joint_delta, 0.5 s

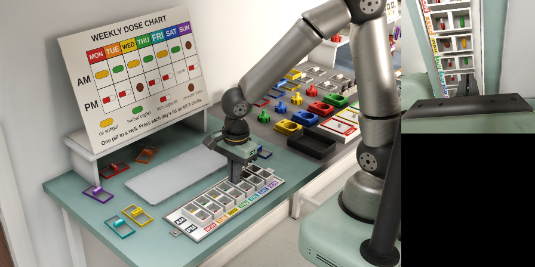R joints 5 12 52 129 -13 45 -35, 310 246 882, 0 0 -100, 100 1 0, 4. Torso joints 420. Base. Camera -356 1006 1616, 62 -60 -51, -70 -72 -1

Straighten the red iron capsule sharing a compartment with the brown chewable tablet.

R600317491573700534274496
